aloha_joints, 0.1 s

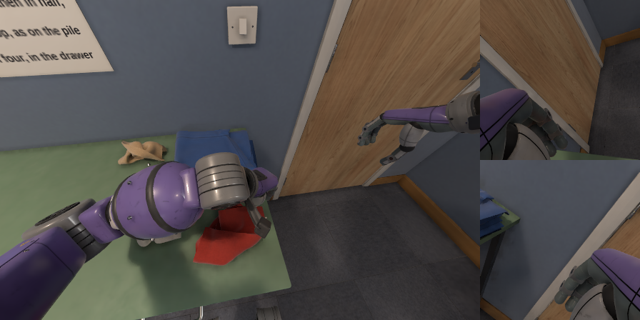R joints 72 112 -46 127 93 -41 21, 405 -378 968, -1 7 -100, 99 10 0, 51, tips 15 14 124, 21 80 126, 4 80 126, -13 80 121. L joints 81 18 -71 127 36 -86 39, 368 -95 853, 0 0 -100, -62 79 0, 36, tips 15 -21 124, 21 -72 125, 4 -72 126, -13 -73 122. Torso joints 369. Base. Head -9 49. Camera 182 -12 1245, 65 -10 -75, -15 -99 0
[1.411, 0.322, -1.241, 2.218, 0.623, -1.507, 0.685, 0.38, 0.015, -0.021, 0.124, 0.021, -0.072, 0.125, 0.004, -0.072, 0.126, -0.013, -0.073, 0.122, 1.248, 1.953, -0.807, 2.216, 1.621, -0.716, 0.361, 0.53, 0.015, 0.014, 0.124, 0.021, 0.080, 0.126, 0.004, 0.080, 0.126, -0.013, 0.080, 0.121, 0.369, 0.000, 0.000, 0.000, -0.152, 0.851]

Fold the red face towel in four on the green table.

[1.405, 0.324, -1.245, 2.213, 0.615, -1.498, 0.682, 0.38, 0.015, -0.021, 0.124, 0.021, -0.073, 0.125, 0.004, -0.072, 0.126, -0.013, -0.073, 0.122, 1.248, 1.953, -0.806, 2.216, 1.620, -0.716, 0.362, 0.53, 0.015, 0.014, 0.124, 0.021, 0.080, 0.126, 0.004, 0.080, 0.126, -0.013, 0.080, 0.121, 0.369, 0.000, 0.000, 0.000, -0.153, 0.851]
